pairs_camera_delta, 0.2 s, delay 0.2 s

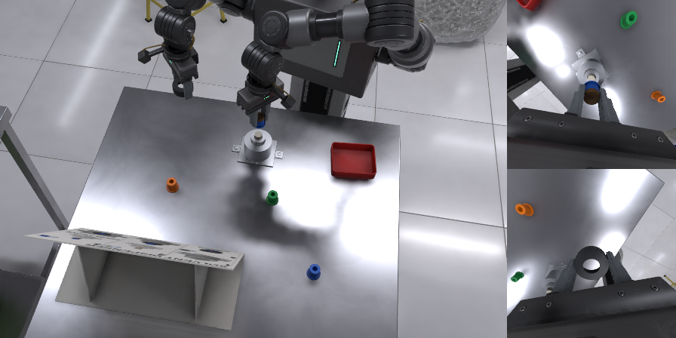R -186 -217 1388, -2 54 84, -50 -73 46, 53. L 14 -130 1360, -3 55 84, -81 48 -34, 25. Camera 1218, 2 -54 -84

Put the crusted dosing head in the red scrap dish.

R: position x=+0 y=+0 z=+0 grip=-12 | L: position x=+5 y=+0 z=-2 rotation rx=+0.3 ry=-0.1 rz=-0.5 grip=-10
